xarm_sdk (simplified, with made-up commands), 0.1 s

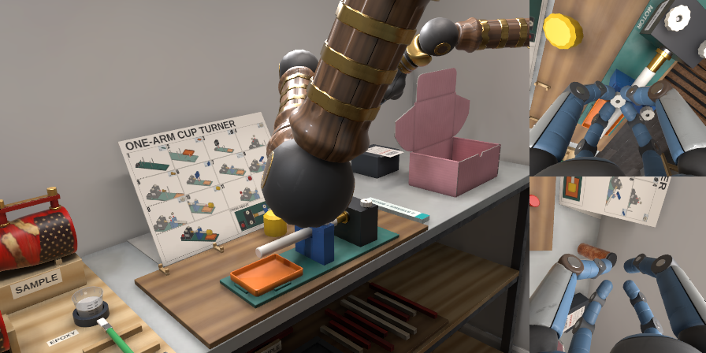R 680 -240 291, 79 21 -57, 59 -51 63, 34, tips 0 -27 179, 26 0 178, 0 27 179, -26 0 178. L 543 44 130, 1 0 -100, -25 -97 0, 19, tips 0 19 178, 19 0 178, 0 -19 177, -20 0 177. Base. Camera -145 686 515, 74 -59 -32, -63 -77 -5
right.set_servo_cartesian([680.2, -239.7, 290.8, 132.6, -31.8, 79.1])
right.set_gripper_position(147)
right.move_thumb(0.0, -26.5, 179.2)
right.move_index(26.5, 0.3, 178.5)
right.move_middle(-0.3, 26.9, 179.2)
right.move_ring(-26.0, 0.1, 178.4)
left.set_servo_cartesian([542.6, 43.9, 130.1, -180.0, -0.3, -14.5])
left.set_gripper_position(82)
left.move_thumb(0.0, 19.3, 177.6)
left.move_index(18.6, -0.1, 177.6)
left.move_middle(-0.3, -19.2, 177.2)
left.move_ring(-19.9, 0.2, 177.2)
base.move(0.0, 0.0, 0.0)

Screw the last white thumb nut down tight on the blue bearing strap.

right.set_servo_cartesian([680.3, -239.9, 290.7, 132.5, -31.8, 79.2])
right.set_gripper_position(146)
right.move_thumb(0.0, -26.4, 179.2)
right.move_index(26.6, 0.3, 178.4)
right.move_middle(-0.3, 26.8, 179.2)
right.move_ring(-26.1, 0.0, 178.4)
left.set_servo_cartesian([542.4, 44.2, 129.5, -180.0, -0.2, -36.5])
left.set_gripper_position(17)
left.move_thumb(0.0, 6.9, 171.0)
left.move_index(-0.3, 0.8, 166.6)
left.move_middle(0.7, -1.2, 167.2)
left.move_ring(-1.4, -0.5, 166.5)
base.move(0.0, -0.1, 0.0)
